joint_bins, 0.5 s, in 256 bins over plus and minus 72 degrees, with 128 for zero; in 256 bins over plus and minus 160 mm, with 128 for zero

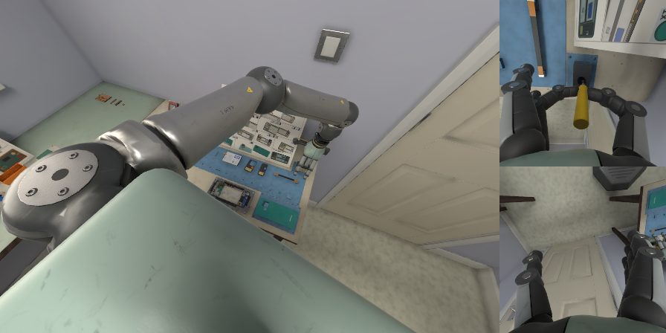R joints -2 132 14 120 -74 41 43, 396 -399 1214, 0 0 -100, 0 100 0, 126, tips 0 -75 145, 23 74 147, 0 74 147, -23 74 147. L joints 86 -1 -118 54 -70 9 -22, 616 57 851, 2 11 -99, 98 18 4, 7, tips 0 14 128, 23 -79 145, 0 -12 132, -23 -78 145. Torso joints 791. Base. Head 33 58. Camera 113 36 1503, 44 29 -85, 55 -84 0

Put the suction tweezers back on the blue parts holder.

128 128 128 128 128 128 128 255 128 128 128 128 128 128 128 128 128 128 128 128 123 122 124 113 128 136 121 0 128 128 128 128 128 128 128 128 128 128 128 128 128 128 128 128 128 128
